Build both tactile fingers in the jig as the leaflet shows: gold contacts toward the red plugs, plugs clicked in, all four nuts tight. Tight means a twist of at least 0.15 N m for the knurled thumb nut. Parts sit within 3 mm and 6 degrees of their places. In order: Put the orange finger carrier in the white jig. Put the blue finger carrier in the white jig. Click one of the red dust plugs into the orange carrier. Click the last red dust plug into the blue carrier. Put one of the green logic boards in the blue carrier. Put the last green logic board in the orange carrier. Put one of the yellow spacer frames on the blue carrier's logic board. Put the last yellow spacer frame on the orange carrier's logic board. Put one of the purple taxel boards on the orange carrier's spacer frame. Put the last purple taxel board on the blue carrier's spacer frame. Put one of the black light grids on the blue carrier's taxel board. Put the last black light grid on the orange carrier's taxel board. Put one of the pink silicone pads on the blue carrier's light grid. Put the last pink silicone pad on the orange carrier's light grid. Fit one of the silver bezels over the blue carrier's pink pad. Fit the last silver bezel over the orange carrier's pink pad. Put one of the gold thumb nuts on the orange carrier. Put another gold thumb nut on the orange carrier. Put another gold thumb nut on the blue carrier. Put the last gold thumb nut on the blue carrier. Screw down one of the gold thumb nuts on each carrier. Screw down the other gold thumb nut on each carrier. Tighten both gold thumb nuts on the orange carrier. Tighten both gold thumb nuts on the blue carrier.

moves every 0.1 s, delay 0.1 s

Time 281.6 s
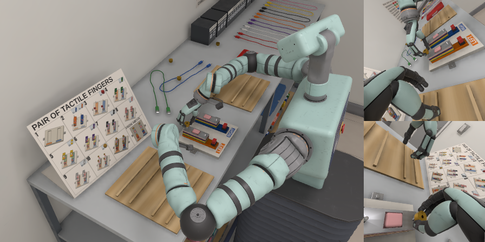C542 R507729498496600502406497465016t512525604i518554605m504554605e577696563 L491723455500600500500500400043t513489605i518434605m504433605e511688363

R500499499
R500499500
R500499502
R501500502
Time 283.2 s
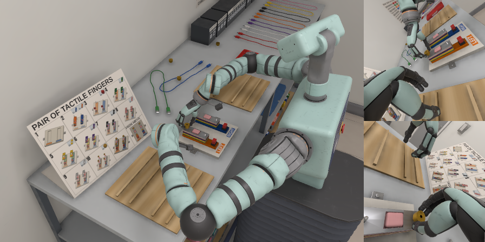C542 R506729499496600502406497465024t513521605i518558606m503558605e577696563 L491723455500600500500500400043t513489605i518434605m504433605e511688363

R499485523500504500500
R498492540499506500500
R498497550499507500500m500501500
R497498553500507500500
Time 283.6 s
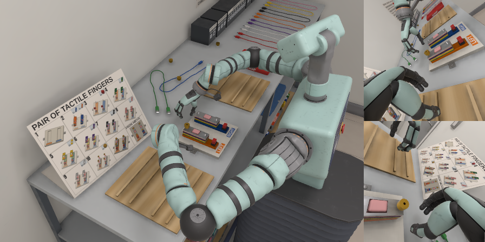C542 R505725514496600502404497473031t513518605i518562605m503561605e583693570 L491723455500600500500500400043t513489605i518434605m504433605e511688363

R496498552500507500500
R496498551500507500500
R497499551500507500500
R497499552500507500500
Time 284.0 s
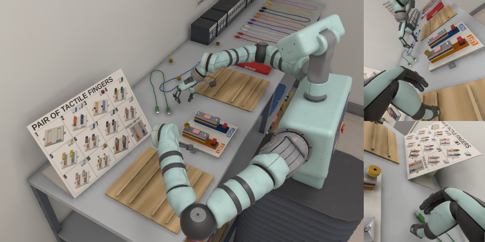C542 R503725537497600501401497483032t513517605i518562605m503562605e592691576 L491723455500600500500500400043t513489605i518434605m504433605e511688363

R496498552500508500500
R496498552500508500500
R497499551500507500500
R497499552500507501500
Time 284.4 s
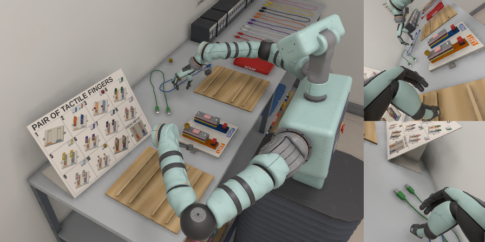C542 R502725560497600501400498494032t513517605i518562605m503562605e597690579 L491723455500600500500500400043t513489605i518434605m504433605e511688363

R496498552500507501500
R496498551500507500500
R496500551500508500500
R496503550501508501500
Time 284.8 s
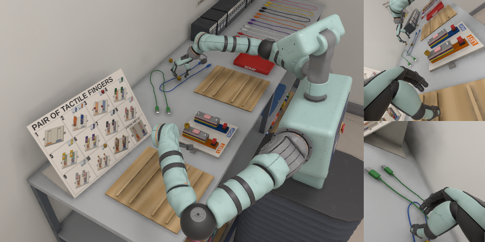C542 R500726583497600500400498505032t513517605i518562605m503562605e597689579 L491723455500600500500500400043t513489605i518434605m504433605e511688363

R497511545501507501500
R498520538500507500500
R499523525501506500500
R500521510501504501500
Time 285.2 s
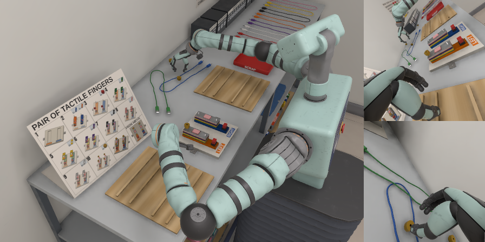C542 R498733600497600500401497515032t513517605i518562605m503562605e593692577 L491723456500600500500500400043t513489605i518434605m504433605e511688363

R500512502
hold
hold
hold
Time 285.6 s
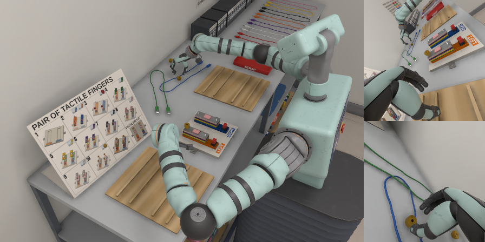C542 R498737601497600500401497517032t513517605i518562605m503562605e593694576 L491723455500600500500500400043t513489605i518434605m504433605e511688363

hold
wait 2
R502498498
hold
hold
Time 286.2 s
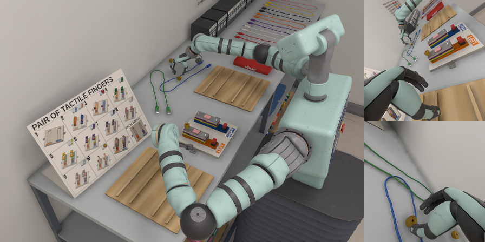C542 R498737600497600501401497517032t513517605i518562605m503562605e593694576 L491723455500600500500500400043t513489605i518434605m504433605e511688363

hold
R501505499
R501511499
R502512500
R502511500
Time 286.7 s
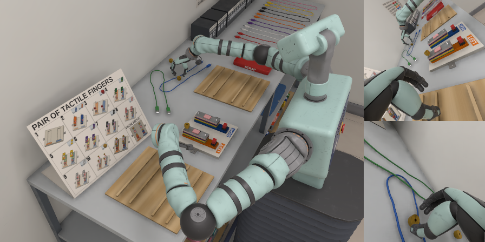C542 R498740600497600500401497517032t513517605i518562605m503562605e593696576 L491723455500600500500500400043t513489605i518434605m504433605e511688363

R501508499
R501505499
hold
hold
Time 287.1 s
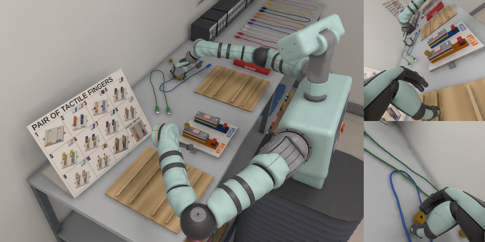C542 R498744600497600500401497517032t513517605i518562605m503562605e593697575 L491723455500600500500500400043t513489605i518434605m504433605e511688363

hold
Rt500506500i500494500m500494500
R501499499500500499500t500512500i500488500m500489500
Rt500512500i500487500m500488500
Rt500503499i500497499m500499499
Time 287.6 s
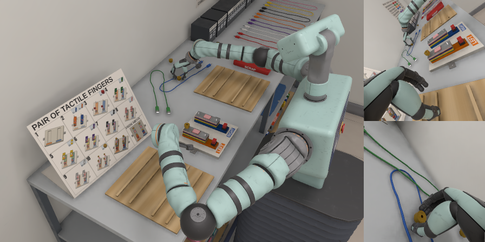C542 R498744600498600500401498517019t512524605i518555606m503555605e592697575 L491723455500600500500500400043t513489605i518434605m504433605e511688363

Rt501506498i500496498m500500499
Rt501511496i499494497m500499498
Rt501512496
Rt501510497m500497499
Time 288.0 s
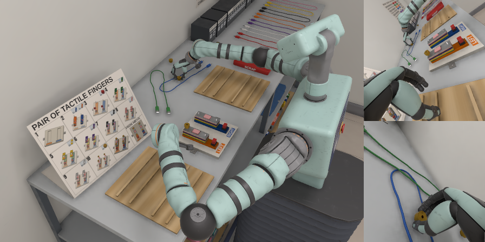C542 R498744600498600500401498517016t513525604i518554605m503554605e592697575 L491723455500600500500500400043t513489605i518434605m504433605e511688363

R502496499t501507498
R502494499
R501491500
R501487500
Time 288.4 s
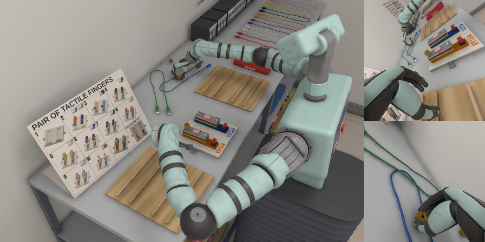C542 R498743600498600500401498517016t513525604i518554605m503554605e592696575 L491723455500600500500500400043t513489605i518434605m504433605e511688363

R502481499
R501479499
R501486499
R502494500
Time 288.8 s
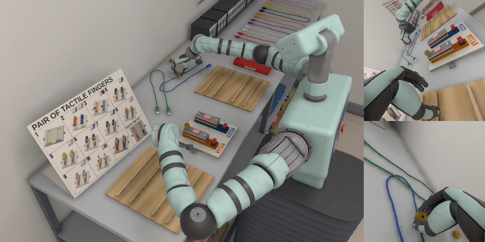C542 R498736600497600501401497517016t513525604i517554605m503554605e593693576 L491723455500600500500500400043t513489605i518434605m504433605e511688363

hold
hold
R502489497500499500500
R503480492500498500500
